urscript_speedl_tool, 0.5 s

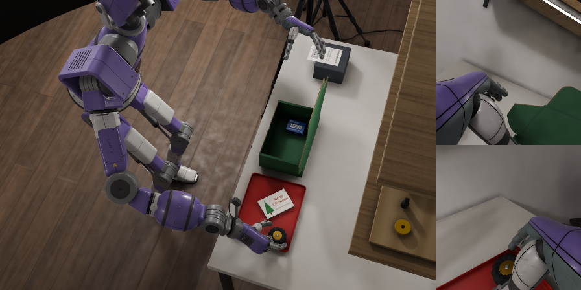R 45 1619 579, 64 67 38, 51 0 -86, 46, tips 15 5 124, 15 89 125, 6 44 74, -10 40 66. L 164 1419 1126, 0 50 -86, -100 0 0, 96, tips 15 12 123, 21 -106 124, 4 -106 125, -13 -107 122. Base. Camera 1654, -8 87 49, 100 9 0

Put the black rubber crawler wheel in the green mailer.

speedl(in_tool([-0.014, -0.001, 0.012, 0.00, 0.00, 0.00]), a=5) # right
rq_move(140) # right
set_thumb([0.001, 0.005, 0.000]) # right
set_index([0.000, -0.008, 0.000]) # right
set_middle([0.000, 0.000, 0.000]) # right
set_ring([0.000, 0.000, 0.000]) # right
speedl(in_tool([0.000, 0.000, 0.000, 0.00, 0.00, 0.00]), a=5) # left
rq_move(0) # left
set_thumb([0.000, 0.000, 0.000]) # left
set_index([0.000, 0.000, 0.000]) # left
set_middle([0.000, 0.000, 0.000]) # left
set_ring([0.000, 0.000, 0.000]) # left
set_base([0.000, 0.000, 0.000])
